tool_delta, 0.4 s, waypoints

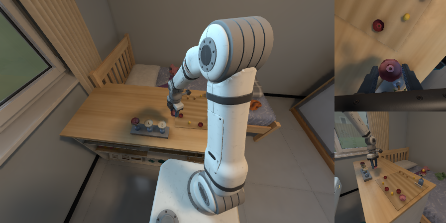R 46 603 456, 1 100 1, 52 0 -86, 46. Base. Camera 757, 0 79 61, 100 0 0

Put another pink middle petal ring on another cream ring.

R369468476500499500490 B500500500
